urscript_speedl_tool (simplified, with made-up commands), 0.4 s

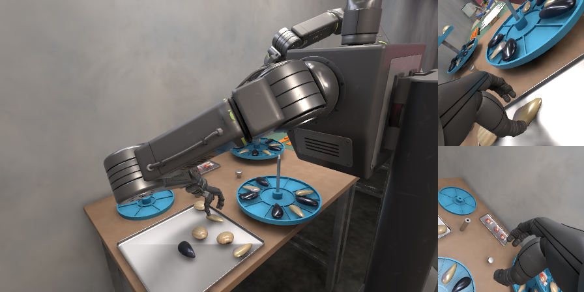R 129 153 876, 0 100 0, -78 0 62, 49, tips 13 9 104, 20 70 105, 5 70 105, -8 34 55, -18 33 50. L -41 519 731, 0 100 0, -66 0 -75, 40, tips 12 -13 104, 20 -66 105, 6 -66 105, -8 -34 55, -18 -33 50. Base. Camera 566, -2 35 94, 100 5 0

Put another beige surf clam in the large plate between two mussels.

right: speedl(in_tool([0.000, 0.000, 0.000, 0.00, 0.00, 0.00]), a=5)
right: rq_move(99)
right: set_thumb([0.000, 0.000, 0.000])
right: set_index([0.000, 0.000, 0.000])
right: set_middle([0.000, 0.000, 0.000])
right: set_ring([0.000, 0.000, 0.000])
right: set_little([0.000, 0.000, 0.000])
left: speedl(in_tool([-0.001, 0.000, 0.051, -0.01, -0.02, -0.02]), a=5)
left: rq_move(146)
left: set_thumb([0.000, -0.008, 0.000])
left: set_index([0.000, 0.011, 0.000])
left: set_middle([0.000, 0.010, 0.000])
left: set_ring([0.000, 0.000, 0.000])
left: set_little([0.000, 0.000, 0.000])
set_base([0.000, 0.000, 0.000])
